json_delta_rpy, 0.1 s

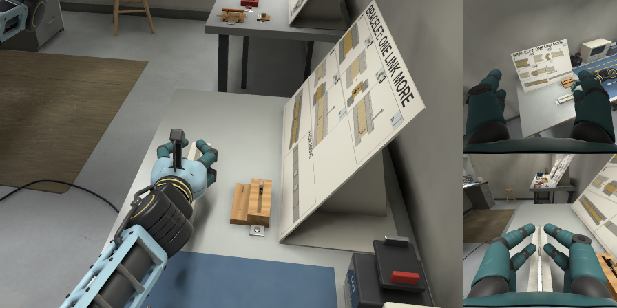R 474 60 74, 22 95 -21, 97 -23 0, 12, tips 19 -14 131, 19 14 131, -19 14 131, -19 -14 131. L 386 309 393, 84 -46 -30, -51 -85 -15, 112, tips 19 66 131, 19 -66 131, -19 -66 131, -19 66 131. Base. Camera 461 -543 527, 11 79 -60, 99 -11 3

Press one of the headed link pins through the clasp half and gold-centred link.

{"right": {"position": {"x": 0.0, "y": 0.0, "z": -1.8}}}
